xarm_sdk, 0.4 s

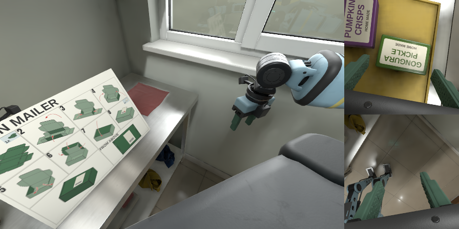R 346 -386 1023, 0 1 -100, 0 -100 -1, 60. L 607 324 946, 26 -39 -89, -83 -56 0, 102. Base. Head -22 45. Camera 146 -31 1393, 65 -27 -71, -38 -93 0
right.set_servo_cartesian([346.3, -385.7, 1023.4, -179.3, 0.2, -0.1])
right.set_gripper_position(464)
left.set_servo_cartesian([607.2, 323.9, 946.3, 179.9, -27.6, -56.1])
left.set_gripper_position(790)
base.move(0.0, 0.0, 0.0)
head.move(-22.1, 45.1)

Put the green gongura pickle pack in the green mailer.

right.set_servo_cartesian([346.0, -385.7, 1023.5, -179.2, 0.1, -0.1])
left.set_servo_cartesian([611.8, 316.6, 929.7, 180.1, -27.7, -56.1])
base.move(-0.1, 0.1, 0.0)
